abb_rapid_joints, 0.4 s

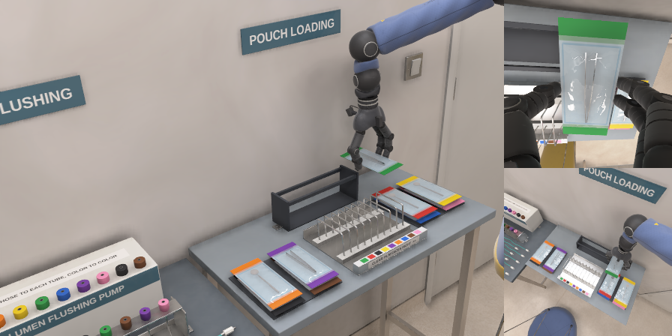R joints 100 57 -117 109 -76 -3 -113, 674 -436 148, -4 -9 -100, -29 -95 9, 83, tips 0 -53 177, 15 53 179, -15 53 178. Torso joints 856. Base. Camera 21 936 859, 57 -69 -44, -79 -61 -6
MoveAbsJ [99.5,57.0,-116.7,108.5,-75.9,-2.7,-112.6], vmax, fine, tool0;
g_MoveTo 82.9;
Set_thumb [0.0,-52.7,176.8];
Set_index [15.2,52.7,178.6];
Set_middle [-15.2,52.6,178.4];
Set_torso [856.2];
Set_base [0.0,0.0,0.0];

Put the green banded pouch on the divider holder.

MoveAbsJ [99.9,48.2,-119.9,102.0,-73.2,-0.6,-110.2], vmax, fine, tool0;
g_MoveTo 68.3;
Set_thumb [0.0,-50.2,176.8];
Set_index [15.2,50.6,178.5];
Set_middle [-15.2,50.5,178.4];
Set_torso [858.3];
Set_base [0.1,0.0,0.0];
